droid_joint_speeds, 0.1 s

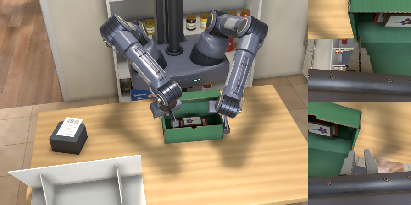R joints 3 54 21 74 -27 93 14, 459 -144 179, -53 -3 -85, 22 -97 -11, 19. L joints -5 68 14 65 -18 104 20, 423 91 143, -76 10 -64, -17 -98 5, 2. Torso joints 590. Base. Camera 1670 -325 1218, -78 10 -62, 16 99 -5

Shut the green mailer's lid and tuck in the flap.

[-0.26, -0.01, 0.23, -0.21, -0.36, 0.02, -0.86, 0.89, 0.00, 0.00, 0.00, 0.00, 0.00, 0.00, 0.00, 1.00, 0.000, 0.000, 0.000, 0.00]
